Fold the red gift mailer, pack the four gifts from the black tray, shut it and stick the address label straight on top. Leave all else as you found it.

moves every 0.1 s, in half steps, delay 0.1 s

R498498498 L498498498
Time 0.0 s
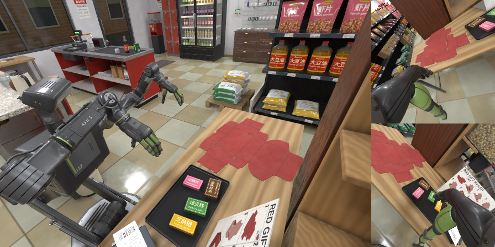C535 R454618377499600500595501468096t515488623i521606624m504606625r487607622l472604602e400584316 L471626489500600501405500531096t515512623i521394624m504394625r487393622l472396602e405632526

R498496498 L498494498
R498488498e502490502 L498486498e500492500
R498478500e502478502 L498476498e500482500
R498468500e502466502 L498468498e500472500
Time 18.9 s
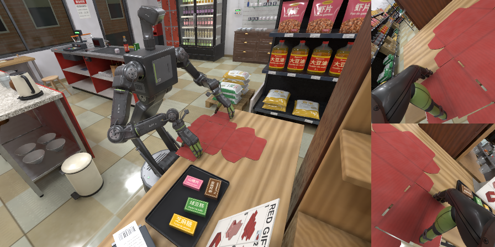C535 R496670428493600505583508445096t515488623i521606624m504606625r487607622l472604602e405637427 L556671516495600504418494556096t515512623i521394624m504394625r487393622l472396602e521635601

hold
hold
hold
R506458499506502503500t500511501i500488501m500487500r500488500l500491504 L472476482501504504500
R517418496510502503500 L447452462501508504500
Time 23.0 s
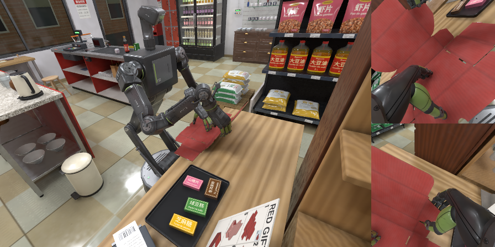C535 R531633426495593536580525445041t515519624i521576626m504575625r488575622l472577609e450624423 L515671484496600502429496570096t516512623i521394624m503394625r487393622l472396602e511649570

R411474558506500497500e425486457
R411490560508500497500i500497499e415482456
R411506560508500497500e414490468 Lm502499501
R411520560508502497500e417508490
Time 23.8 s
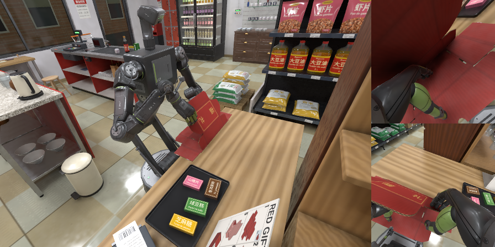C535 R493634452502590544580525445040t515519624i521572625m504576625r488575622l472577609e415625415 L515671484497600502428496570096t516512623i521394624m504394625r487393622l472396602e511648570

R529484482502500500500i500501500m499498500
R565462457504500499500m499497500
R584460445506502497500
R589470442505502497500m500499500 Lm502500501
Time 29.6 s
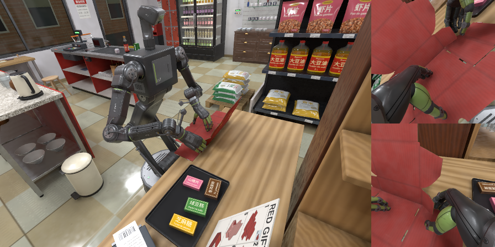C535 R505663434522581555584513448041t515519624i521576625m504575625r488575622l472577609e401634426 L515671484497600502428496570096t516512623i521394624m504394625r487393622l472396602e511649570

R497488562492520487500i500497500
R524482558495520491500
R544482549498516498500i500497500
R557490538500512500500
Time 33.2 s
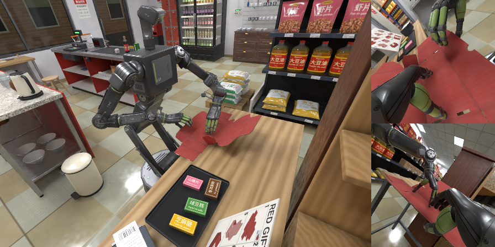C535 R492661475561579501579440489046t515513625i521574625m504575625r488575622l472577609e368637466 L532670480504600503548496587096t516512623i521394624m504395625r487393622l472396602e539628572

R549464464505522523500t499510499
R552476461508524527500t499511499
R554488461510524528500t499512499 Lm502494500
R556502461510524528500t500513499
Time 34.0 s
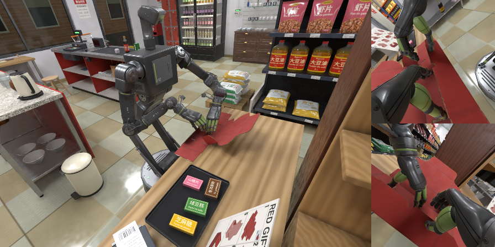C535 R511658461528596496587473459039t514520624i521574625m504575625r488575622l472577609e407653465 L532670481504600503548496587096t516512623i521394624m504393626r487393622l472396602e539628572

R499504492504502501500 L494518503510502497500
R465488501515502494500t501506499
R433478503528502490500t501504499 Lm502496500
R414484492534502487500t500501500
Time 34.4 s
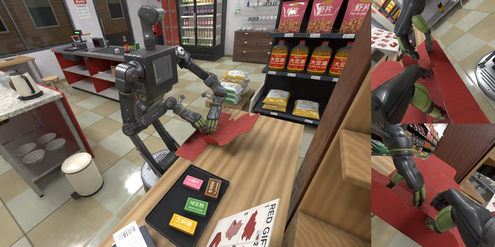C535 R507657461530595504586475455033t516526623i521574625m504575625r488575622l472577609e407653466 L532670481504600503549495587096t516512623i521394624m504393625r487393622l472396602e539628572

R408496479536502485500t499499501
R414512464536500487500t499497501 Lm501497500
R426522453534500487500t499496501
R450528453530502490500t499495500
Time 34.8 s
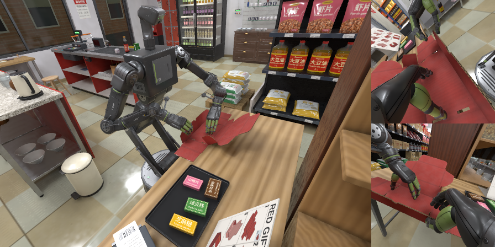C535 R489657457539587528583479448035t516525624i521574625m504575625r488575622l472577609e380644461 L532670481504600503549495587096t516512623i521394624m504393625r487393622l472396602e539628571

R473528460521502493500
R489518476511500495500t500497500
R497506492504500499500
hold
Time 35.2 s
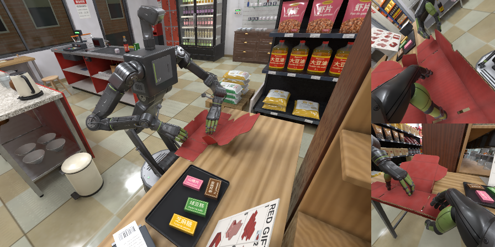C535 R483661450544581539582482445039t515520624i521574625m504575625r488575622l472577609e367632453 L532670480504600503549495587096t516512623i521394624m504393625r487393622l472396602e539628571

hold
Lm502497501
hold
hold
hold
Lm502497501
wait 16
Lm502496501
hold
hold
R514500488498498498500
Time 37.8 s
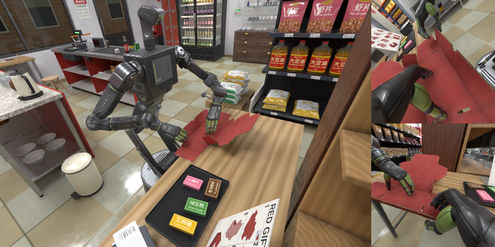C535 R483661450544581539581483445040t515520624i521574625m504575625r488575622l472577609e367632453 L532670480504600503549495587096t516512623i521394624m504394625r487393622l472396602e539628571

R532504472497496495500
R549504466497494495500
R559502470498492498500
R562496486500488498500
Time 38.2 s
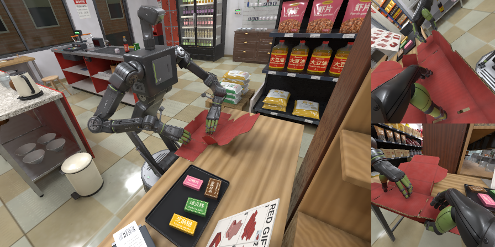C535 R490662446545580539583480447041t515518624i521574625m504575625r488575622l472577609e373634447 L532670480504600503549495587096t516512623i521394624m504394626r487393622l472396602e539628571

R563488509500486498500 Lm501496501
R556486532500486500500t500503500
R545486551500484500500 Lm501496500
R530492561500484500500
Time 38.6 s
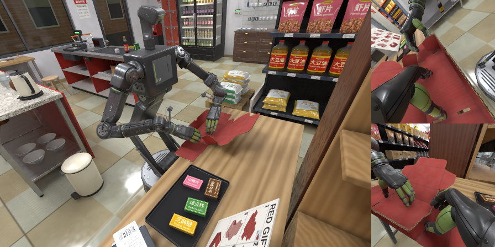C535 R503661447541580544587479456042t514517624i521574625m504575625r488575622l472577609e387639440 L532670480504600503549495587096t516512623i521394624m504394626r487393622l472396602e539628571

R515502565500486500500t501503500
R501510563500488500500t502502500 Lm501496500
R491516553500490500500
R489512535
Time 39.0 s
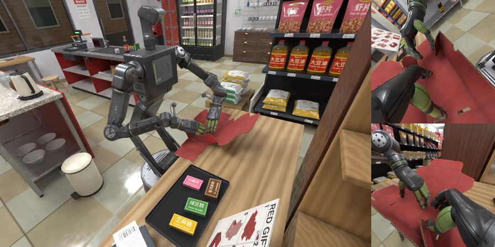C535 R507661461535580548592480466038t514521624i521574625m504575625r488575622l472577609e393643442 L532670480504600503549495587096t516512623i521394624m504393625r487393622l472396602e539628571

R494504513500498498500t501499500
R506484487498496498500t501498500
R518456456492492497500
R514436441489490494500t500497500
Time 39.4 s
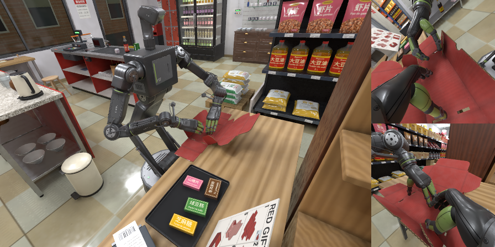C535 R506661465534580549593478470038t516521624i521574625m504575625r488575622l472577609e393643443 L532670481504600503549495587096t516512623i521394624m504393625r487393622l472396602e539628571

R498428443489488494500
R476444442489488494500t499499500 Lm501497501
R455476431489488494500
R441504431491490493500
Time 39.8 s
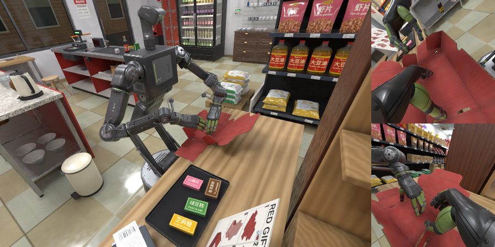C535 R506648452534583544594472480040t515519624i521574625m504575625r488575622l472577609e393633428 L532670480504600503549495587096t516512623i521394624m504393625r487393622l472396602e539628571

R434520438493492493500e422428479
R434528452489492488500e428438496
R438528463484488482500e437460515
R442528468479486477500e445502549
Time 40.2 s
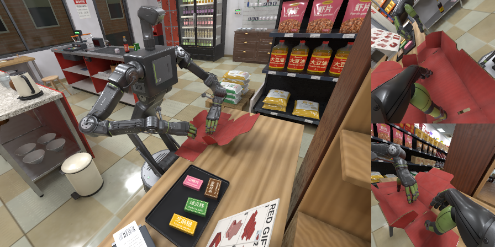C535 R492651438537584540593465489040t515519624i521574625m504575625r488575622l472577609e377617422 L532670480504600503549495587096t516512623i521394624m504394625r487393622l472396602e539628571

R440530467477486475500
R438534465477484475500
R440538463478484473500
R450544467478484473500 Lm501496500
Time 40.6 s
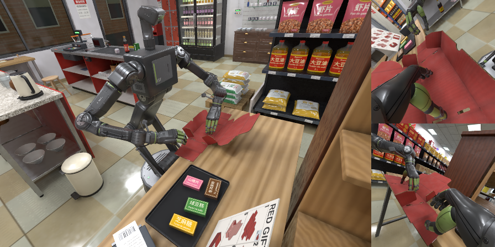C535 R479657430548582532585448505040t515519624i521574625m504575625r488575622l472577609e367622437 L532670480504600503549495587096t516512623i521394624m504394625r487393622l472396602e539628571

R465556475475482474500
R495558493479484479500
R536548519488492486500 Lm501496501
R554518532495496493500
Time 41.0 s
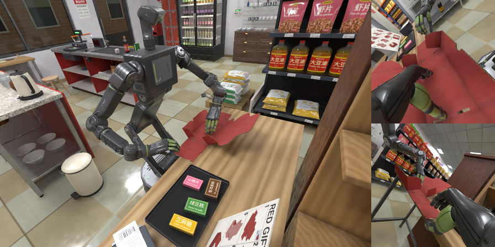C535 R472668425561575525571434524040t515519624i521574625m504575625r488575622l472577609e370634449 L532670480504600503549495587096t516512623i521394624m504394625r487393622l472396602e539628571

R545466528e508498487 Lm502495501
R527428522e485476474
R517410521
R518408527t500501500
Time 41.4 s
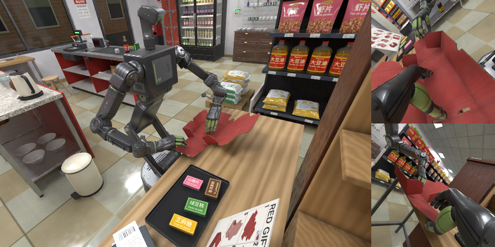C535 R481664431562574524569433527041t515518624i521574625m504575625r488575622l472577609e373635448 L532670480504600503549495587096t516512623i521394624m504394625r487393622l472396602e539628571

R525412538
R533422551t500502500
R540432560e506474454 Lm501495500
R545444567t501503500
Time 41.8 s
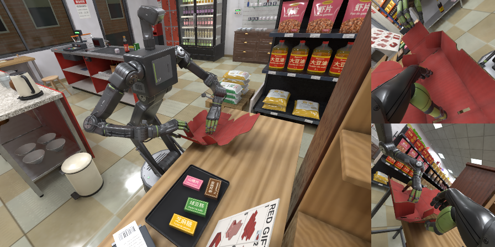C535 R487645439562575524569433527041t515518624i521574625m504575625r488575622l472577609e371629441 L532670480504600503549495587096t516512623i521394624m504394626r487393622l472396602e539628571

R550458574
R550474576502500502500e551516471
R547488569499500506500e563546501
R546504561497500510500t501502500e569564526
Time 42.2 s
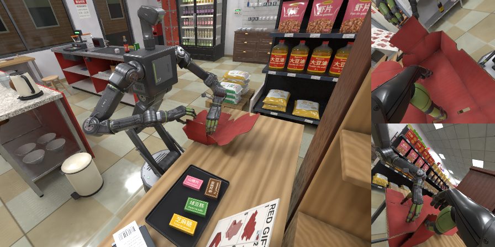C535 R497636454561575524570434528040t515519624i521574625m504575625r488575622l472577609e378627431 L532670480504600503549495587096t516512623i521394624m504394625r487393622l472396602e539628571

R543522554496500512500e569566540
R536536545496500514500
R528544534494502513500
R517538521497502510500
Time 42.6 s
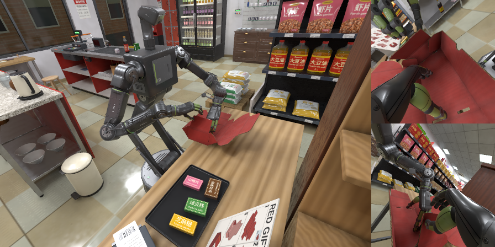C535 R506640467554581522575441530038t515521624i521574625m504575625r488575622l472577609e393640438 L532670480504600503549495587096t516512623i521394624m504393625r487393622l472396602e539628571

R507522507499500504500t500498500
R491496495t500497500 L494518503
R470466484
R458452482t500496500
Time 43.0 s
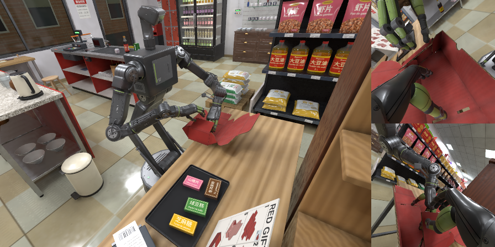C535 R508644469551584520578445530037t516523624i521574625m504575625r488575622l472577609e395642440 L532670481504600503549495587096t516512623i521394624m504393625r487393622l472396602e539628571

R457458490t500497500
R468472498t500498500
R484486500
Rt500501500
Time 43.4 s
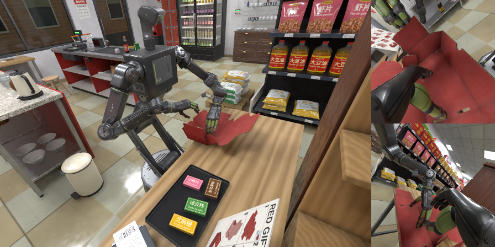C535 R499636467551584520578445530041t515518624i521574625m504575625r488575622l472577609e388637436 L532670480504600503549495587096t516512623i521394624m504394625r487393622l472396602e539628571

hold
hold
hold
Lm501496500
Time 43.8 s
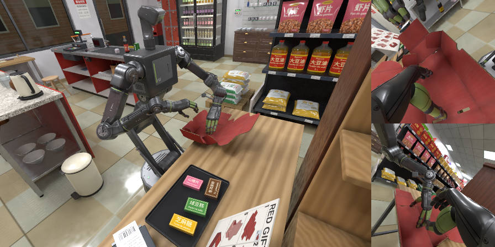C535 R499635467551584520578445530040t515519624i521574625m504575625r488575622l472577609e388637436 L532670480504600503549495587096t516512623i521394624m504393625r487393622l472396602e539628571

R498500498
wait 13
Lm501497501
hold
hold
hold
hold
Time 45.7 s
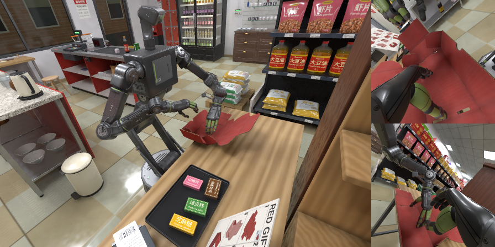C535 R498636467551584520578445530040t515519624i521574625m504575625r488575622l472577609e387636436 L532670480504600503549495587096t516512623i521394624m504394625r487393622l472396602e539628571

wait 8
Rt500497500i500503500m500503500r500503500l500503500 L505486521507486505500t499496501i500502501m501500501r500502500l500502501
R501502504t500494500i500506500m500506500r500506500l500506500 L515458540505472511500t499482501i500512501m500512500r500512500l500509505
R501516538 L529454554498458514500r500512500
R500534575500502500500 L535472567493446519500t500487500i500512500r500512500l501507503
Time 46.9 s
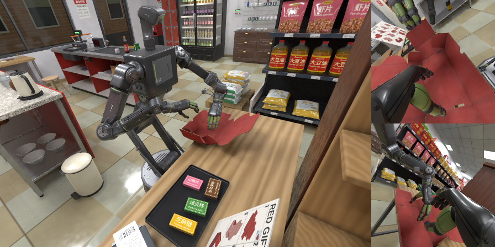C535 R499637468551584520578445530048t515516624i521578625m504579625r488579622l472581609e387637436 L534665485498600504536497593085t515501624i521402626m504400626r488401622l472401605e540627576

R502542589500510500500e498554619 L536484574491442523500t500487500i500511500m500512500r500512500l501511503
R503546581500522502500 L538490574491442523500t500486500i500512500m500512500r500512500l500512502
R501560551501538504500 L538492572489442521500t500493500i500512500m500512500r500512500l499512501
R500574514503550506500 L536494572489444521500t500496500i500511500m500512500r500511500
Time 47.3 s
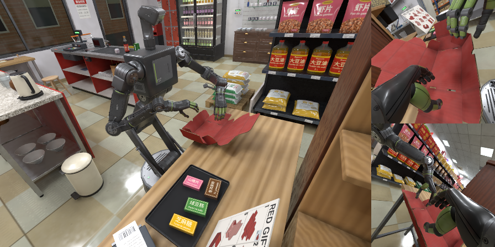C535 R499647485552584515581446520052t515513624i521580625m504580625r488581622l472583609e387647460 L542662501482598492492507599054t515484624i521417625m504415625r488416622l473416610e535623599

R510578475503556508500e484488645 L527498570483446522500t500498500i500505500m500505500r500505500l500501499e452458596
R524574447503556508500e516494599 L517502565479446521500i500504500m500505500r500504500l500502499
R528564441503548506500e531502569 L504504557479452517500t500501500i500501500m500501500r500502500l500502500
R526556447501542504500e537504554 L495504548480458515500t501493499i500506499m500503499e461446563
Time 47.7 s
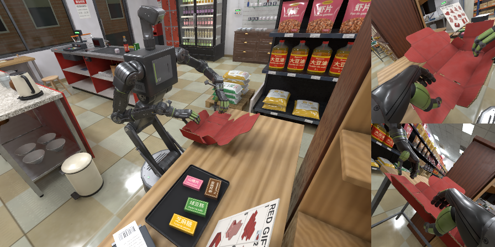C535 R503663480549587496586451484052t515513624i521580625m504580625r488581622l472583609e383646491 L547661516476592469451516586043t515482624i521425625m504423625r488424622l472422609e525613620

R520548458501532504500e535504539 L486504540482460514500t500498500i500502500m500501500
R513538476500516502500e523504511 L475502531482460514500t501488498i500506499m500503499
R510530487e510506489 L466504526480460515500t500502501i500497501m500501501
R509518493505502509500e517514468 L473504518486468512500i500497500
